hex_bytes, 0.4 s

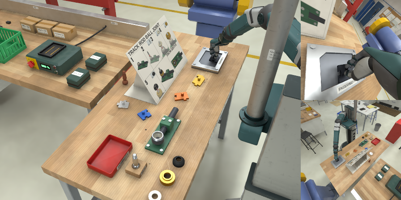R 329 914 1383, 3 100 3, -28 -2 96, 5, tips 15 34 124, 24 53 125, 7 55 125. Base. Camera 961, -3 67 74, 100 4 0

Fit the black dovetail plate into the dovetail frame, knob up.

7F57F382C800800800FFF800800800800800800800800800800800800
